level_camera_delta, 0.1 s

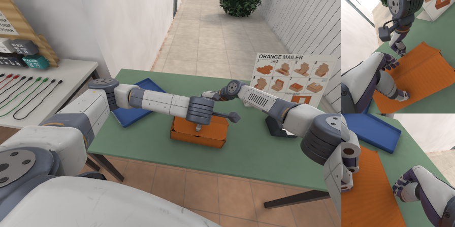R 177 564 498, -18 98 -11, -54 0 84, 0, tips 14 42 124, 21 52 126, 4 51 125, -12 51 121, -27 53 109. L 125 477 360, 2 100 7, -24 7 -97, 80, tips 15 3 124, 21 -92 125, 4 -91 125, -13 -92 121, -27 -93 108. Base. Head 24 51. Camera 1409, 0 77 64, 100 0 0

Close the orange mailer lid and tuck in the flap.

R500500500t501502499i500498499m500500500r500501500l500500500 L501507505505500499499t500498500i500500500m500500500r500500500l500500500 B500500500
